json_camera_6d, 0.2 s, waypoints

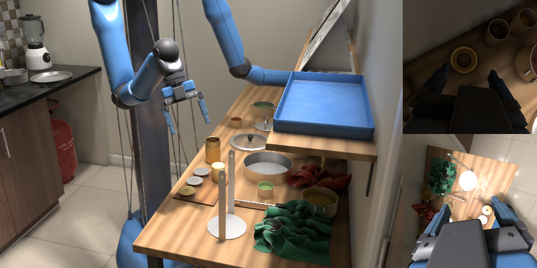R -34 -26 1126, 30 95 8, -95 30 -5, 94. L 536 -31 1723, 31 94 -11, -85 23 -48, 89. Base. Camera 740, -2 -91 -41
{"right": {"position": [-0.034, -0.026, 1.126], "rotation": [0.068, 0.062, -0.996, -0.951, 0.305, -0.046], "gripper": 0.094}, "left": {"position": [0.536, -0.031, 1.723], "rotation": [0.427, -0.239, -0.872, -0.848, 0.229, -0.478], "gripper": 0.089}, "base": [0.000, 0.000, 0.000]}

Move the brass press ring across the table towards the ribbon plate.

{"right": {"position": [-0.035, -0.026, 1.125], "rotation": [0.067, 0.063, -0.996, -0.951, 0.305, -0.045], "gripper": 0.094}, "left": {"position": [0.542, -0.031, 1.726], "rotation": [0.423, -0.248, -0.872, -0.845, 0.239, -0.478], "gripper": 0.089}, "base": [0.000, 0.000, -0.001]}
